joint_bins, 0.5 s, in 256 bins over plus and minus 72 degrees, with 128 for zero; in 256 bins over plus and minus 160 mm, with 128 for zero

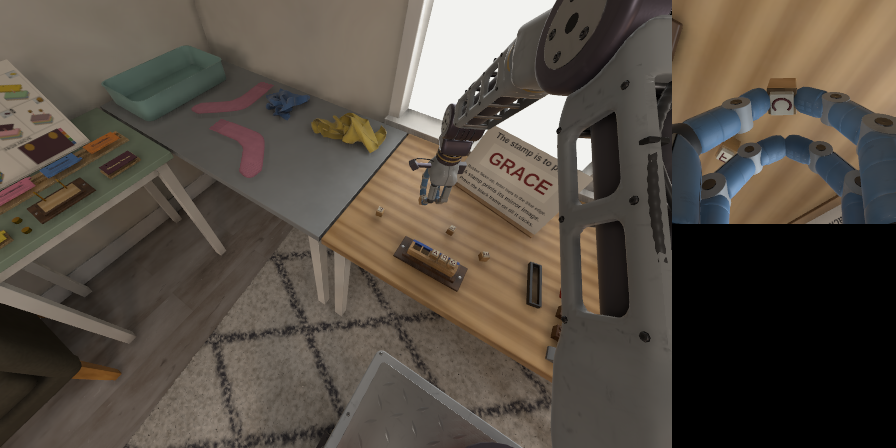R joints -27 58 84 0 38 -5, 812 294 79, 0 0 -100, 85 52 0, 14, tips 18 -16 146, 18 14 146, -18 6 142, -18 -5 142. Torso joints 491. Base. Camera 228 231 691, 47 32 -82, 57 -82 0

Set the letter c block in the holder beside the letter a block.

126 120 149 127 116 41 0 128 128 128 128 128 128 128 128 128 128 128 128 128 128 128 128
